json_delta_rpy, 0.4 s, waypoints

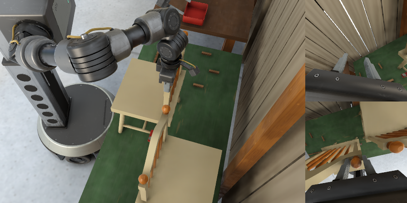R 540 -317 529, 0 0 -100, -31 -95 0, 38. L 635 141 481, 87 -27 -42, -49 -59 -64, 50. Base. Camera 468 -892 1375, 1 51 -86, 100 -1 1

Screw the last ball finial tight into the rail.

{"right": {"position": {"x": -0.3, "y": 0.3, "z": 0.9}, "rotation": {"roll": 0.0, "pitch": 0.0, "yaw": 35.1}}, "left": {"position": {"x": -0.1, "y": -0.2, "z": 0.4}}}
